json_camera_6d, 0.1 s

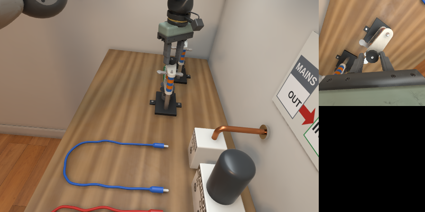R 44 -161 680, -9 75 65, -79 34 -50, 40. Base. Camera 493, 10 -76 -64
{"arm": {"position": [0.044, -0.161, 0.680], "rotation": [0.601, 0.563, -0.567, -0.794, 0.341, -0.503], "gripper": 0.040}, "base": [0.000, 0.000, 0.000]}

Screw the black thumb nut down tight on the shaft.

{"arm": {"position": [0.044, -0.161, 0.680], "rotation": [0.899, 0.342, -0.272, -0.428, 0.565, -0.706], "gripper": 0.040}, "base": [0.000, 0.000, 0.000]}
